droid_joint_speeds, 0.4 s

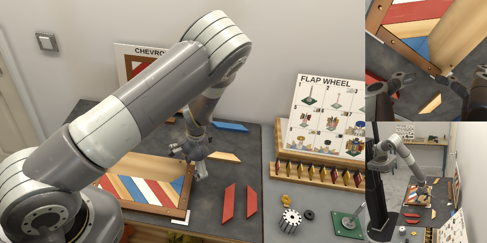R joints 39 58 29 110 -67 31 -23, 535 -116 916, 2 2 -100, 67 74 3, 39, tips 0 -33 158, 30 120 161, 0 30 160, -30 125 157. Torso joints 968. Base. Camera -117 -325 1794, 68 26 -69, 38 -92 3

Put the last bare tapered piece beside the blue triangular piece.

[-0.01, 0.31, 0.05, -0.87, 0.38, 0.43, 0.18, 0.74, 0.000, 0.000, 0.000, 0.000, -0.003, 0.003, 0.000, 0.000, 0.000, 0.000, 0.000, 0.000, -0.001, 0.000, 0.000, 0.000]
